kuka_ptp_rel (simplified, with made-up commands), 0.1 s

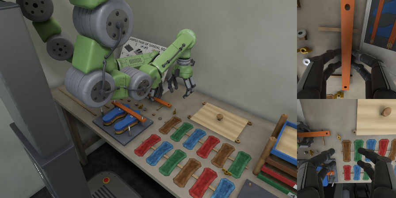R joints 1 -26 80 55 126 141 -145, 467 -201 180, 0 0 -100, 1 -100 0, 55, tips 18 -36 146, 18 35 146, -18 36 147, -18 -36 147. L joints -24 13 24 53 144 110 -9, 514 3 20, 0 1 -100, 100 4 0, 22, tips 19 18 146, 18 -19 147, -18 -19 146, -18 18 147. Torso joints 797. Base. Camera -216 -621 709, 59 55 -59, 67 -74 -1

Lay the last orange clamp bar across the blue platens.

R: PTP_REL {A1 -0.01, A2 -0.09, A3 0.04, A4 0.07, A5 -0.01, A6 0.01, A7 0.00}
R: GRIP(55.9)
L: PTP_REL {A1 0.02, A2 -0.66, A3 1.06, A4 0.67, A5 -0.76, A6 1.50, A7 -0.79}
L: GRIP(3.7)
L: SET_thumb({thumb_x 0.0, thumb_y -3.8, thumb_z -1.6})
L: SET_index({index_x 0.0, index_y 4.9, index_z -2.6})
L: SET_middle({middle_x 0.0, middle_y 4.8, middle_z -2.2})
L: SET_ring({ring_x 0.0, ring_y -5.5, ring_z -2.7})
